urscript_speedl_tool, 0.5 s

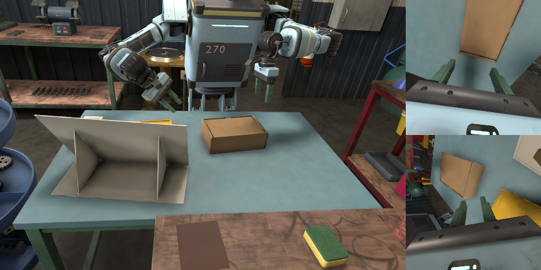R -80 438 893, 65 74 14, -50 56 -66, 32. L 264 412 966, 2 99 -10, -25 10 96, 80. Base. Camera 627, 3 53 84, 100 -6 0

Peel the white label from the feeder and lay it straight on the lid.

speedl(in_tool([-0.103, 0.134, -0.097, 0.08, 0.34, 0.73]), a=5) # right
rq_move(181) # right
speedl(in_tool([0.000, 0.000, 0.000, 0.00, 0.00, 0.00]), a=5) # left
rq_move(69) # left
set_base([0.000, 0.000, 0.000])
